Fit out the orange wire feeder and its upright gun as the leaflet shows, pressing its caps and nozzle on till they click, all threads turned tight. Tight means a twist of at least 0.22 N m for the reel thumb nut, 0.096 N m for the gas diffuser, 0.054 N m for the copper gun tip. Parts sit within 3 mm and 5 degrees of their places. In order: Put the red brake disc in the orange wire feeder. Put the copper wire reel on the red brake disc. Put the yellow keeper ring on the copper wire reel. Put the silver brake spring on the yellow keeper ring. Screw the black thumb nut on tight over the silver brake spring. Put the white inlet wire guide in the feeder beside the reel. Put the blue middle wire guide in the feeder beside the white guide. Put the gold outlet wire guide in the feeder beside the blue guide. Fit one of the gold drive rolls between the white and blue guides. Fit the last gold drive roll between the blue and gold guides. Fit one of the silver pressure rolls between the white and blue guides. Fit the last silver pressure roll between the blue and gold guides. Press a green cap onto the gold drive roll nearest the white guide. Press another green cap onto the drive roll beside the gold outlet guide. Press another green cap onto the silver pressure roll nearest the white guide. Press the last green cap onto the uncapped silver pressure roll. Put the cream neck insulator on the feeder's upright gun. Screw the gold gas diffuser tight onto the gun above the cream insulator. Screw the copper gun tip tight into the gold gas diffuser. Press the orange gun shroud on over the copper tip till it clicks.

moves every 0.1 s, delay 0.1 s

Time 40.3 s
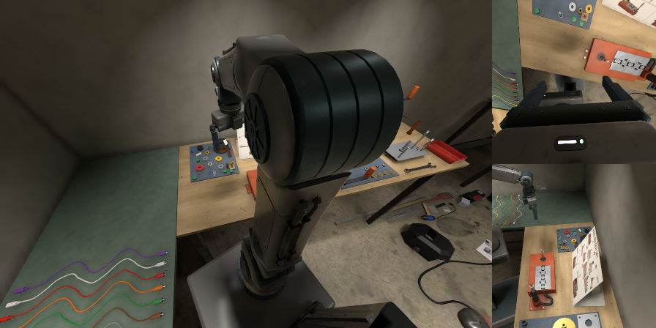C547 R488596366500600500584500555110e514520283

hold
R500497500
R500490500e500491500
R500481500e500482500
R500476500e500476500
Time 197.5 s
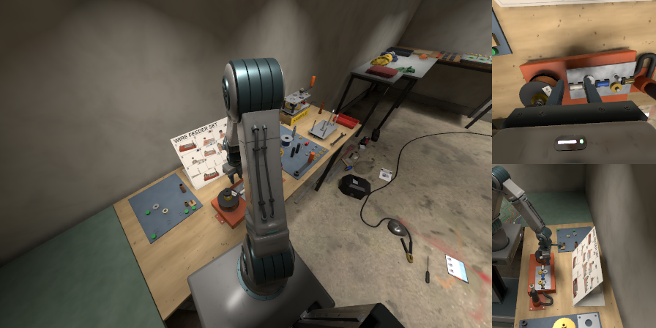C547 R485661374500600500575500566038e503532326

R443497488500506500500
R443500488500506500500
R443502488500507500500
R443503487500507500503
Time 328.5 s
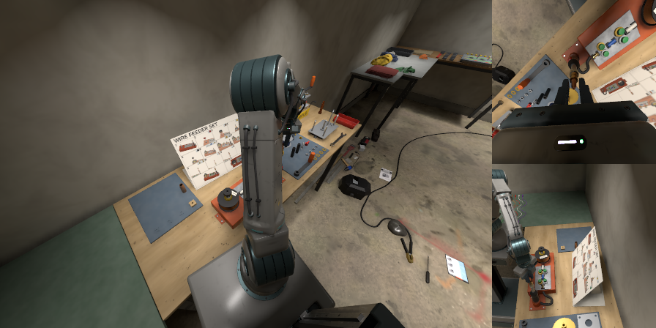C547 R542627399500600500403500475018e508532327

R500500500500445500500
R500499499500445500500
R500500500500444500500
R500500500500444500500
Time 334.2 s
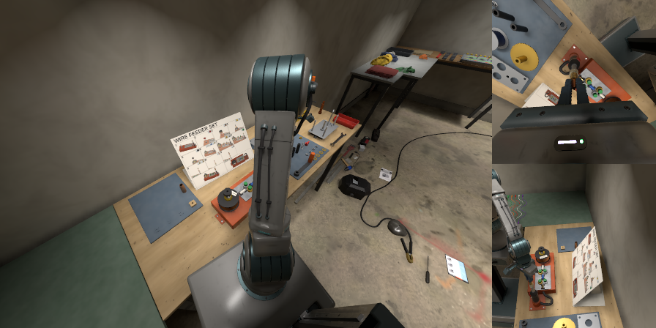C547 R542628399500600500491500400008e515530325

R499502500500556500500
R500502500500556500500
R500502500500556500500
R500502500500556500500
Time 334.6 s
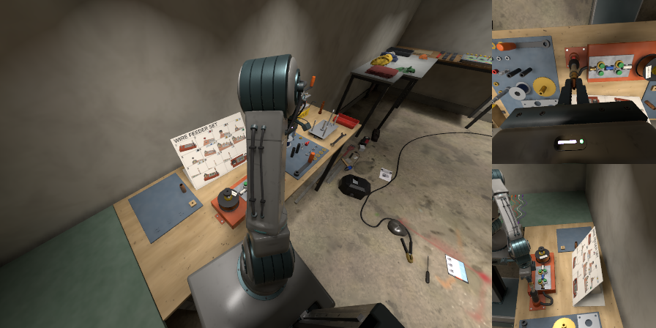C547 R542628399500600500424500435008e511531326

R500502500500556500500
R499502500500553500500
R499502500499535500500
R500502500499515500500
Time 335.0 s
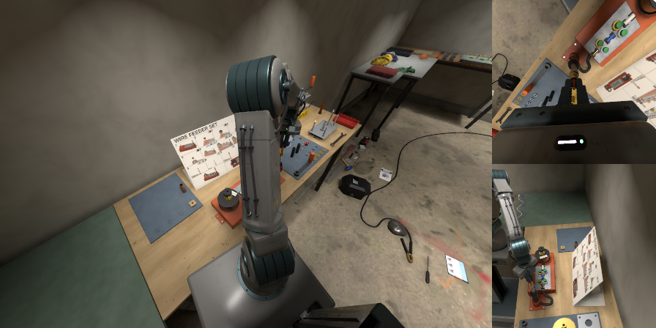C547 R542628399500600500400500503008e506532328

hold
hold
R500500500
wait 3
R500500500500500500510
hold
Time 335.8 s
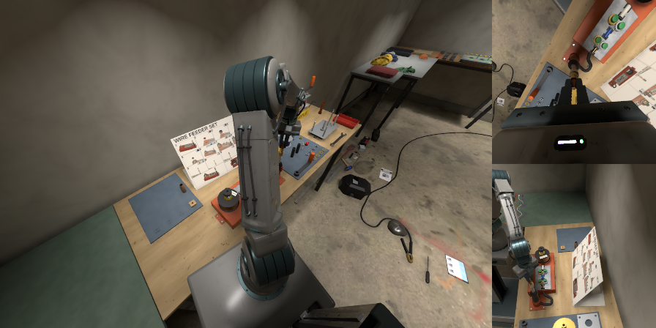C547 R542628399500600500400500508008e505533328

hold
hold
hold
R500501500500494500500
R500503500500485500500
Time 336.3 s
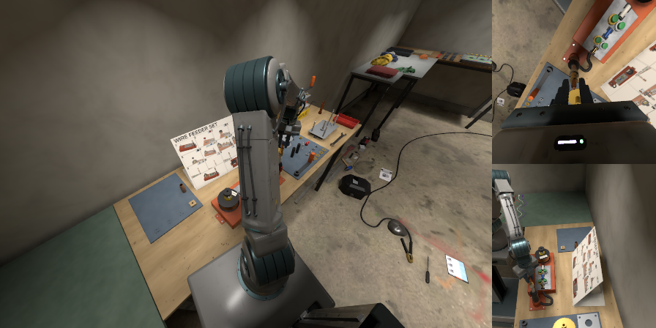C547 R542628399500600500400500508018e505533328

R500503500500469500500
R500501500500454500500
R500500499500444500500
R500499499500442500500
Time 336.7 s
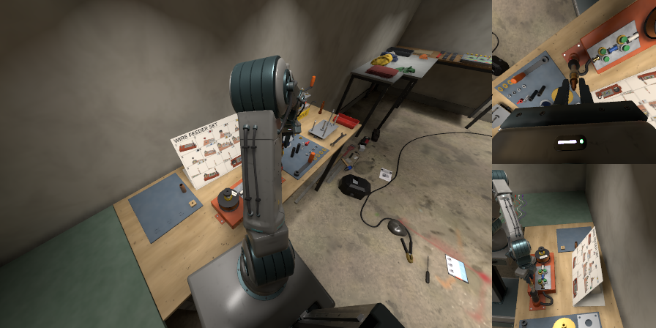C547 R542629399500600500408500460018e507532328

R500500500500441500500
R500500500500441501500
R500500500500441501500
R500500500500442500500
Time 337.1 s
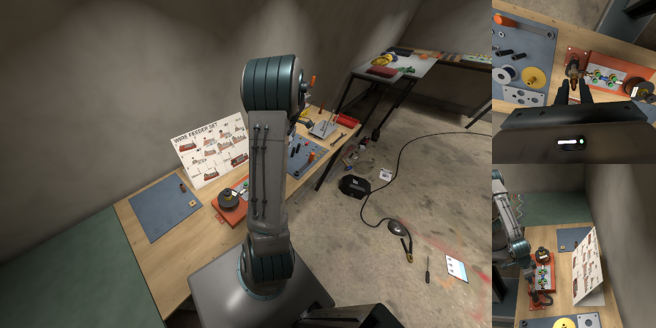C547 R542629399500600500466500406018e512531326

R500500500500442500500
R499500500500441500500
R500500500500441500500
R500500500500441500500
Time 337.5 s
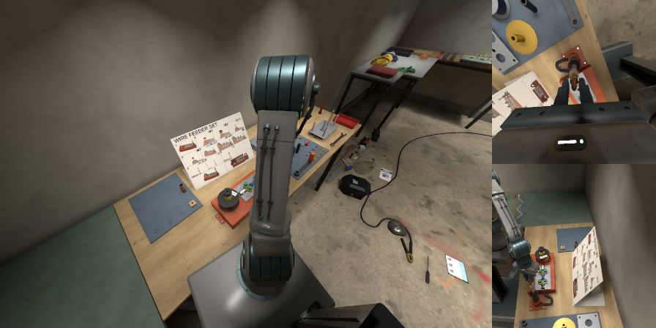C547 R542629399500600500546500411018e516530324

R500500500499442500500
R500500500499442500500
R500500500500442500500
R500500500500441500500
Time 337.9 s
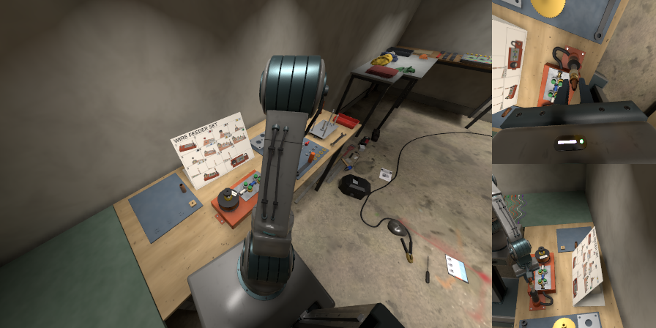C547 R542629399500600500596500472018e520530324

R500500500500441500500
R500500500500441500500
R500500500500442500500
R500500499500442500500
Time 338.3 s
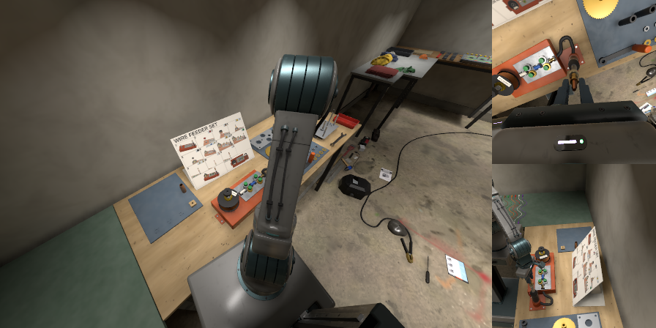C547 R542629399500600500586500551018e523530322

R500500500499441500500
R500500500499441500500
R500500500500441500500
R500500500500442501500e513501497
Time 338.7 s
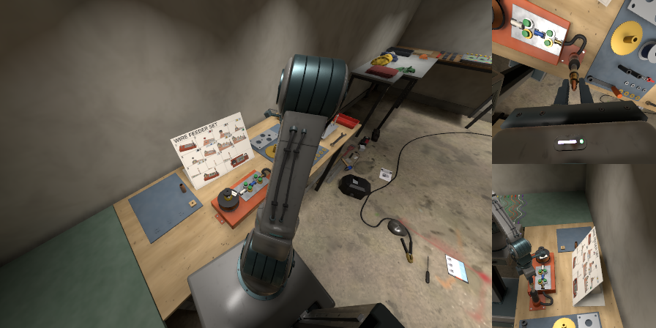C547 R542629399500600500522500598018e527530322

R500500500500442500500
R501500500500442500500
R500500500500441500500
R500500500500443500500
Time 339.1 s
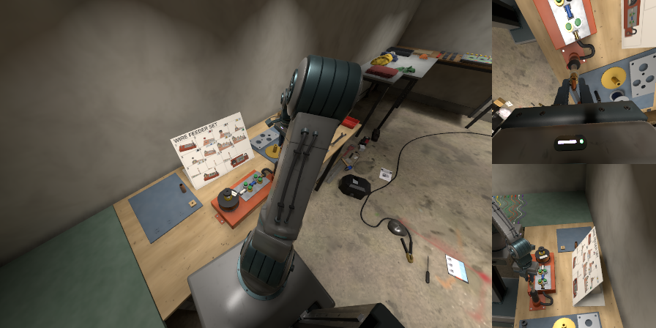C547 R542629399500600500445500583018e531530321

R500500500500459500500
hold
hold
R499500500500500500492
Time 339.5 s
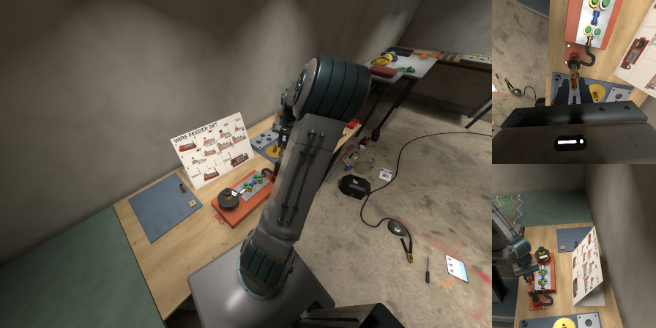C547 R542629399500600500413500549018e534531320

hold
R500500500500500500494
R500500500500500500496
hold
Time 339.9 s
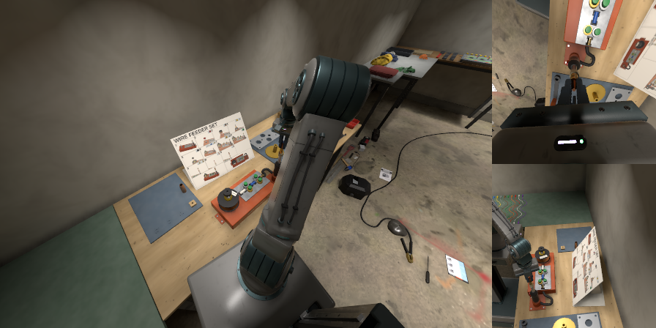C547 R542629399500600500413500549008e534531320

hold
R500500500500500500497
R500500500500500500497
R500500500500500500497
R500500500500500500497
R500500500500500500497
R500500500500500500497
R500500500500503500497
R500499500500510500497
R500498500500522500497
R500498500500537500497
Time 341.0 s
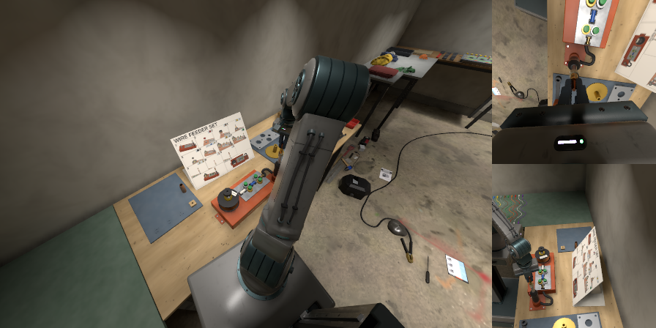C547 R542629399500600500418500557008e534531320

R500498500500549500497
R500498500500554500497
R500498500500555500500
R500498500500555500497
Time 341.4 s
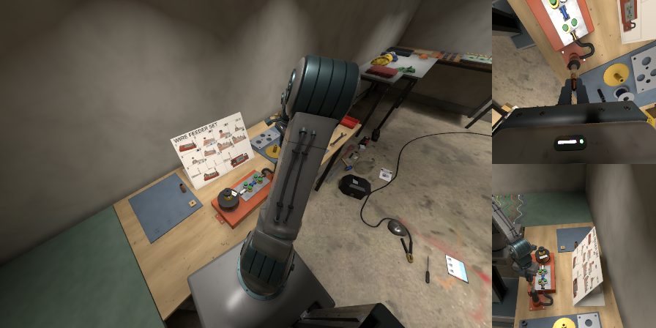C547 R542629399500600500471500596008e531530321

R500498500500555500497
R500498500500555500497
R500498500500555500497
R500498500500555500497
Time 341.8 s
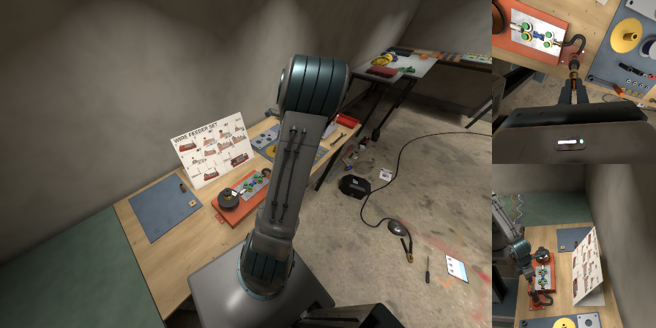C547 R542629399500600500545500589008e527530322

R500498500500555500497
R500498499500555500497
R500498499500555500497
R500498499500555500497
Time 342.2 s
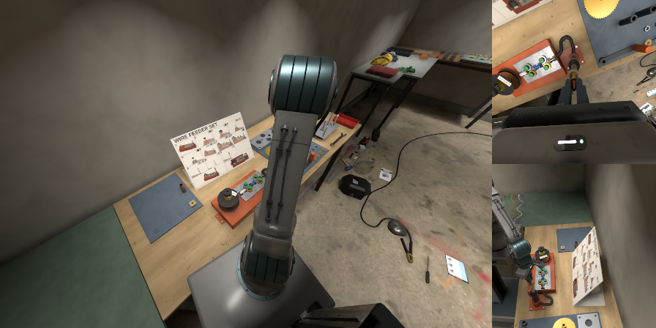C547 R542629399500600500594500533008e523530323

R500498499500555500497
R500498499500555499500
R500498499500549499500
R500498499500536500500
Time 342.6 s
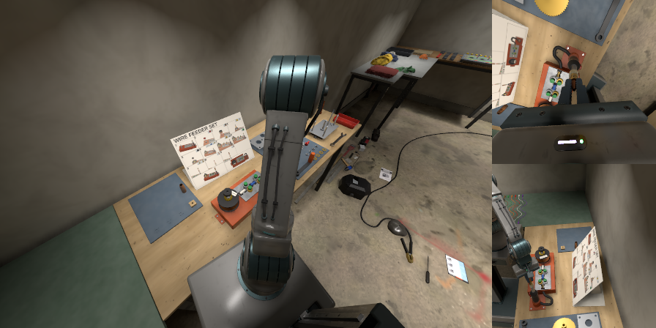C547 R542629399500600500591500459008e520530323

R500498499500525500500e500499499
R500498500500519500500
R500498500500518500500
R500498500500518500500
